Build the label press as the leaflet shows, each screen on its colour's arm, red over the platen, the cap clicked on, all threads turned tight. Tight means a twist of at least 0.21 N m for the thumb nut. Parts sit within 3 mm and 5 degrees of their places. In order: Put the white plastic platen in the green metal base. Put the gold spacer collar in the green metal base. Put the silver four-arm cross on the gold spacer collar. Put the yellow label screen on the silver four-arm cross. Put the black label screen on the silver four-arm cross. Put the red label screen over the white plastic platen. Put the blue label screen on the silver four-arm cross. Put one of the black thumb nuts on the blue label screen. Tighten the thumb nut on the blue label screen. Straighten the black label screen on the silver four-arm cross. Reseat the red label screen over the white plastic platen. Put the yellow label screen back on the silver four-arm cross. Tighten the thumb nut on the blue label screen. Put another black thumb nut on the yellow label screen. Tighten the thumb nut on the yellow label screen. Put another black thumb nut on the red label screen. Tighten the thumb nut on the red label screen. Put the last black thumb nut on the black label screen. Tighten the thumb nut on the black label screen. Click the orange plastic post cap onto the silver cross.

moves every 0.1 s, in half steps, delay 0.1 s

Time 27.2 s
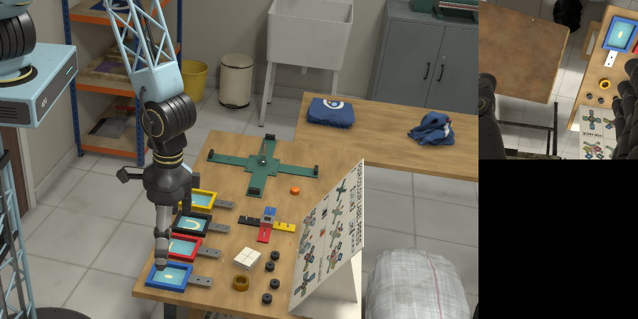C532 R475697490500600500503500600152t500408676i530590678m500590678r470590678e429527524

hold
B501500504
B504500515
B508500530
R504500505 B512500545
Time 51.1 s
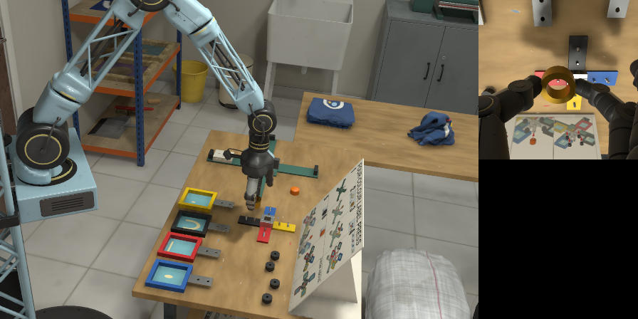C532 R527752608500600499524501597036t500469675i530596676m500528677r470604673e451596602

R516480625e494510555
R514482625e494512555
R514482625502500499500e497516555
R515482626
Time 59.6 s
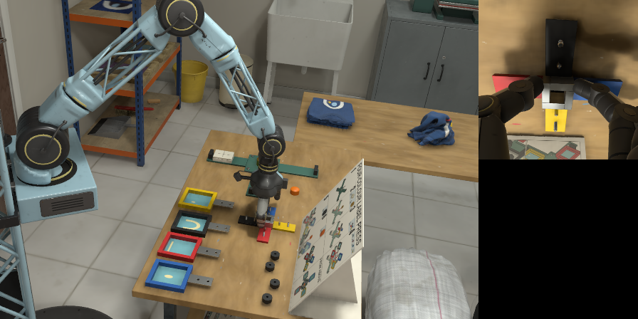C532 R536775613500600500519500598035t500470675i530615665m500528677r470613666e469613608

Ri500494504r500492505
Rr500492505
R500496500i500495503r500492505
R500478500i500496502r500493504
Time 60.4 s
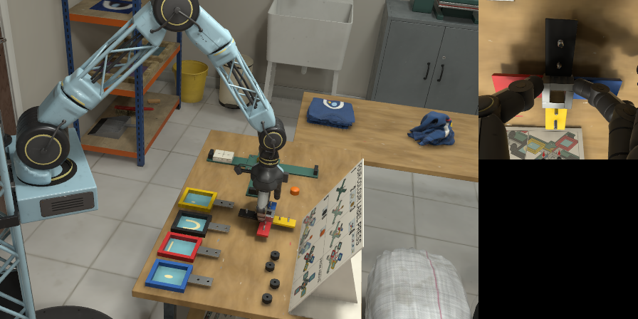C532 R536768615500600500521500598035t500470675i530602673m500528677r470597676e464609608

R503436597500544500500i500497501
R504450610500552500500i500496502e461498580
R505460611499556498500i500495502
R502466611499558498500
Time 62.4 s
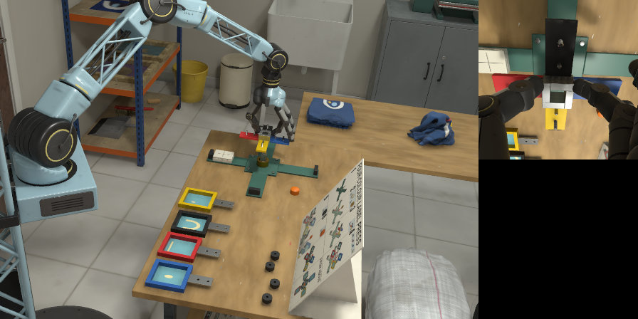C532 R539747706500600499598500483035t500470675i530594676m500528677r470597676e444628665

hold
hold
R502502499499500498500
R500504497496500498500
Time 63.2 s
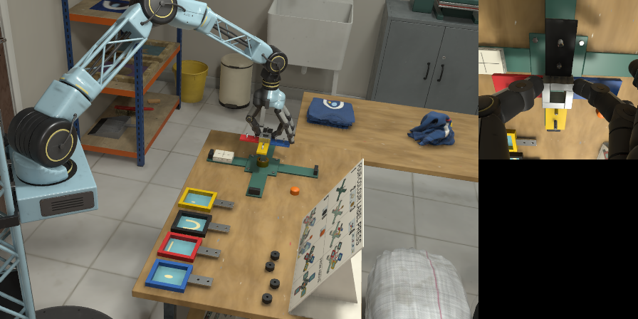C532 R540750706501600498599499483035t500470675i530594676m500528677r470597676e444630666

R499528498
R500532500
R500530500
R500526500
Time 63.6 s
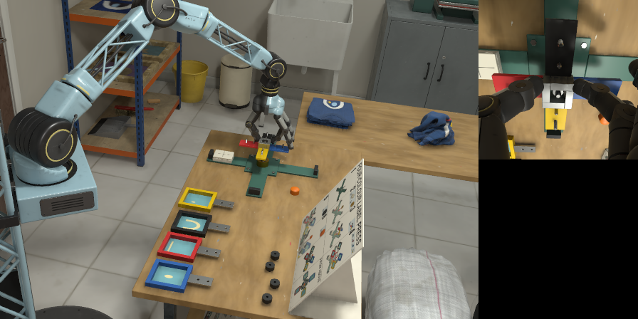C532 R540756706501600498599499483035t500470675i530594676m500528677r470597676e445632667

R500522500e502514509
R500518500e499512508
R499516498
R499516498
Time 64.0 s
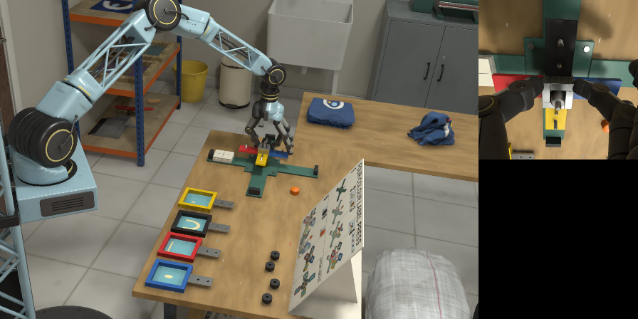C532 R540761706501600498599499483035t500470675i530594676m500528677r470597676e446635669

R500520500
R500522500
R500520500
R500516500
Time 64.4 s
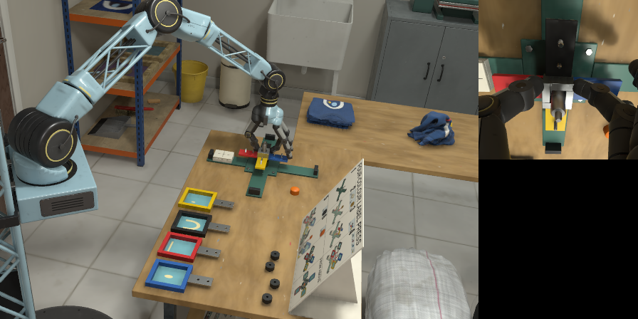C532 R540766706501600498599499483035t500470675i530594676m500528677r470597676e447638670

R500510500
hold
hold
Rt500523492m500465486
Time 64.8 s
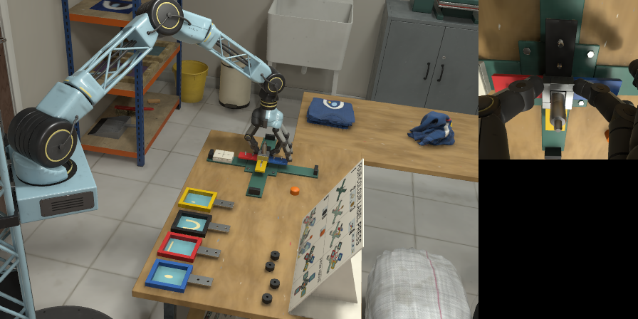C532 R540768706501600498599499483035t500470675i530594676m500528677r470597676e448639670

Rt500508498m500487497
Rt500499500m500499500
Rm500500499
R500500500t500499500m500500499
R500498500m500500499
R500492500t500498500m500502500
R500488500t500493500i500510495m500506500r500509495
R499480498t500491500i500519489m500507501r500516490
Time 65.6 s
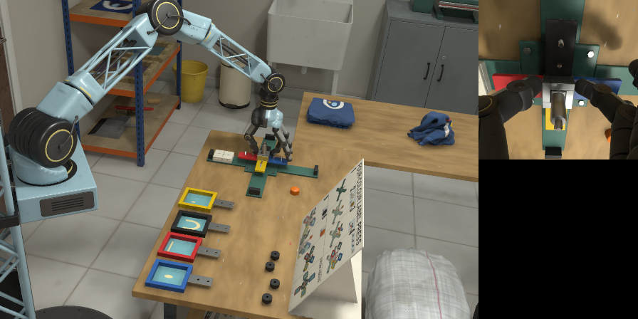C532 R540768706501600498599499483041t500467675i530594676m500531677r470597676e448639670

R499478498t500494501i500520488m500505501r500516490
R500478500t500498501i500519487r500516489
R500484500i500513491r500513490
Ri500508494r500510492
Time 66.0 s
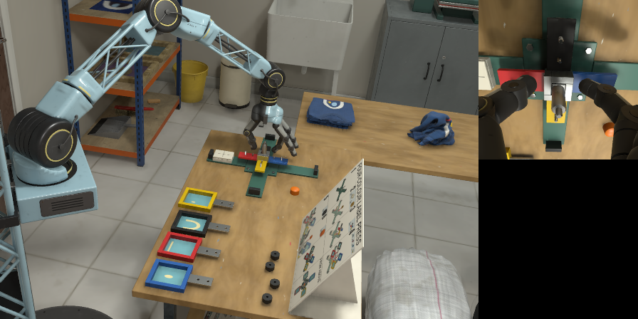C532 R540763706501600498598499483054t500460676i530615664m500537678r470614665e447636669

Ri500504497
Ri500501499
Ri500503497
Rt500499500i500502498
Rt500492502i500497502m500508502r500496503
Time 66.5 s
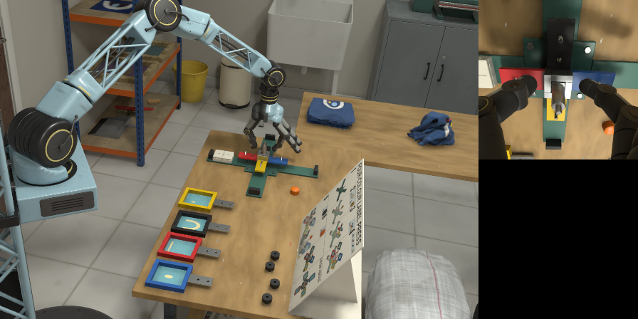C532 R540762706501600498599499483054t500460676i530623659m500537678r470624658e446636669

Rt500475505i500487509m500523504r500485511
Rt500458503i500482513m500541503r500474517
Rt500455498i500478512m500542498r500472516
Rt500469495i500487506m500526496
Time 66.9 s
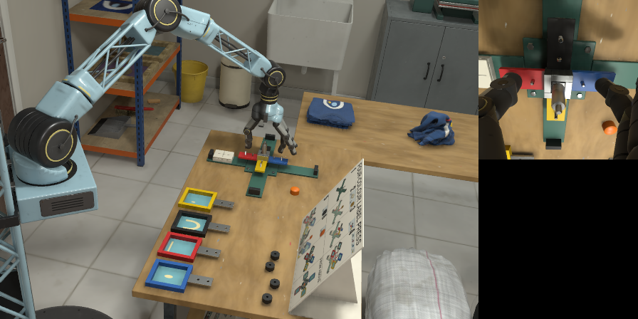C532 R540762706501600498599499483114t500432681i530604673m500569683r470605671e446636669

Rt500484495m500515496r500490505
Rt500493497i500496501
hold
R500498500t500499499i500495501m500498500r500497500
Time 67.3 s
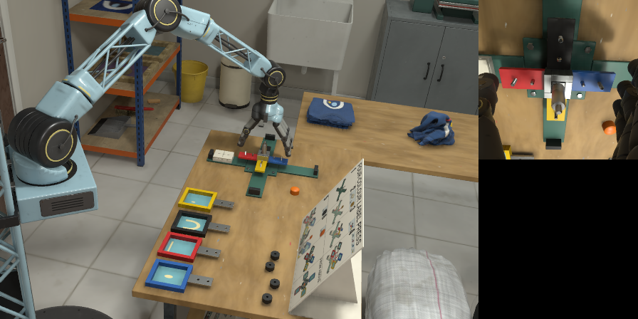C532 R540762706501600498599499483152t500410676i530593677m500590678r470591678e446636669

R500490500t500504500i500493501m500494500r500494500
R500482500t500508500i500491500m500491500r500492500
R499474498t500510500i500490500m500490500r500491500
R499468498500498500500t500510500i500490500m500490500r500490500
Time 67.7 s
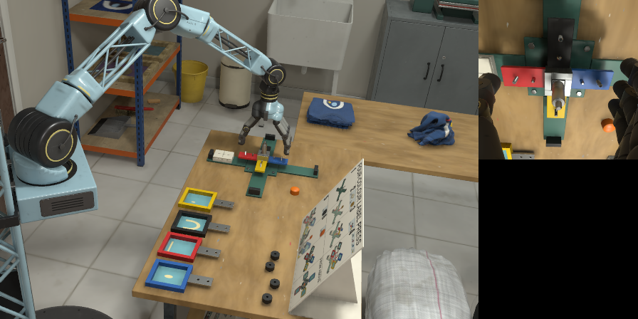C532 R540760706501600498599499483144t500415676i530583679m500582678r470583678e446635669

R497462497500492500500t500509500i500490500m500490500r500490500
R496458495500488500500t500507500i500490500m500490500r500489500
R491452489500484500500t500506500i500489500m500489500r500489500
R487448485500480500500t500506500i500489500m500489500r500489500
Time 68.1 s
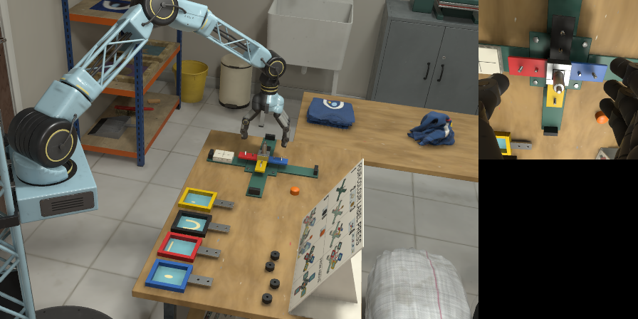C532 R539752705501600498599499489121t500425677i530570678m500569678r470570678e444630666

R478450477501478502500t500507500i500489500m500489500r500489500e478454477
R471456469501476502500t500508499i500489500m500489500r500489500
R465470462500472500500t500508499i500489500m500489500r500489500
R462482458498470501500t500509500i500489500m500489500r500489500
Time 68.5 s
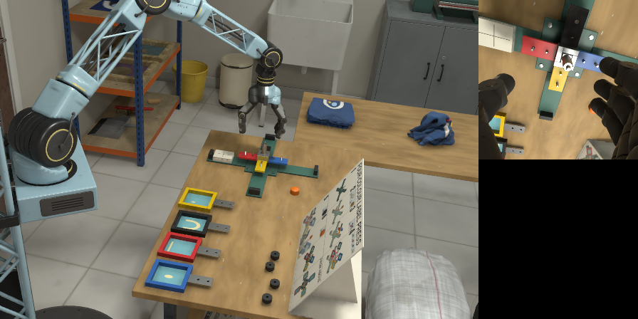C532 R534742700502600499600499506100t500433676i530557678m500556678r470557678e440620661

R460494455498470501500t500510500i500489500m500489500r500489500
R460500455498470501500t500510500i500488500m500488500r500488500
R458502457501470502500t500511500i500488500m500488500r500488500
R461504457501470502500t500510500i500488500m500488500r500488500
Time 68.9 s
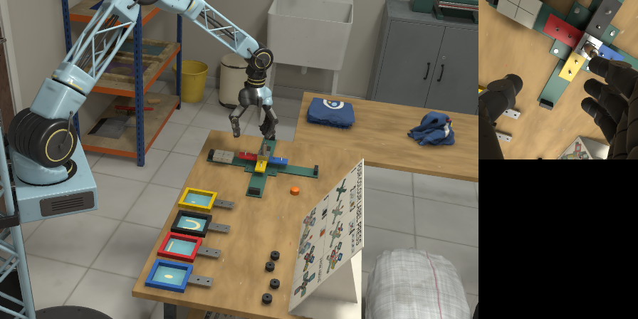C532 R525741691502600499596499528076t500443676i530543678m500542678r470543678e435611654

R461508457498468501500t500510500i500488500m500488500r500488500
R461508457498468501500t500511500i500494500m500494500r500494500
R460510458498468501500t500511500i500494500m500494500r500494500
R461510457500468500500t500512500i500496500r500496500
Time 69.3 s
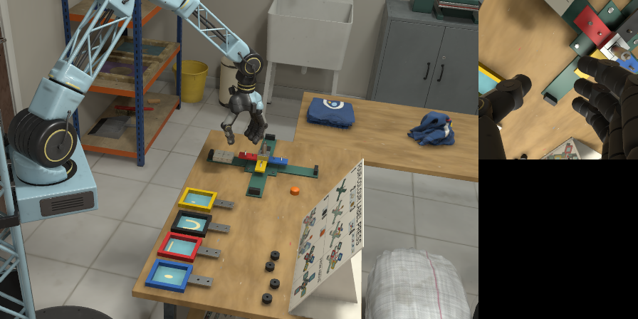C532 R517743682502600500587499550053t500455676i530532678m500531678r470531678e433603646

R461512457500468500500t500512500
R460512458500468503500t500503499i500497499m500497499r500497499e490480472
R461512460500468503500t500512496i500493498m500493498r500493498
R462514458498470501500t500503500i500499500m500500499r500499500
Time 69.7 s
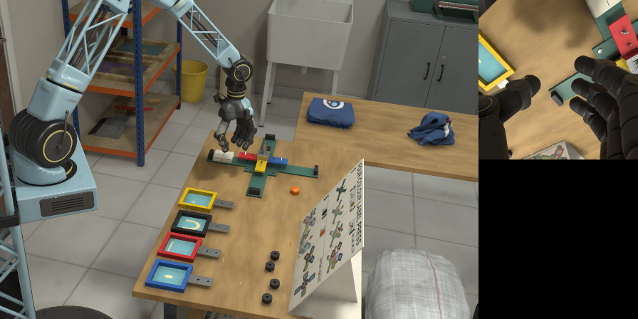C532 R509745673501600500573499569039t500465676i530527678m500527678r470527678e430598640

R461516457498470501500t500504500m500502500r500502500
R461518457498468501500t500504500i500499500m500499500r500499500
R461518460500470500500t500513496i500494498m500494499r500494498
R462520458500470500500t500500501i500502500m500501500r500501500
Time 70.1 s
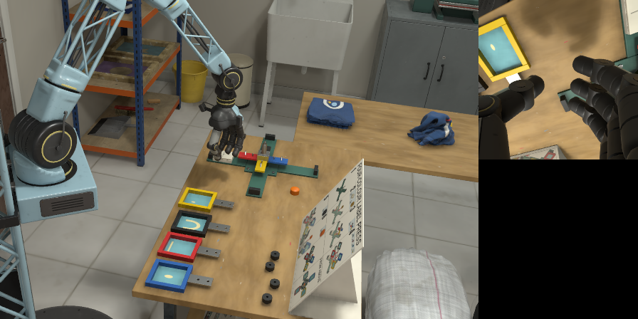C532 R501749664501600500555500584031t500471675i530525678m500525677r470525677e429594633

R462522458500472503500m500504501
R465526462500474503500
R468530465498476501500t500497501
R470532470500478500500
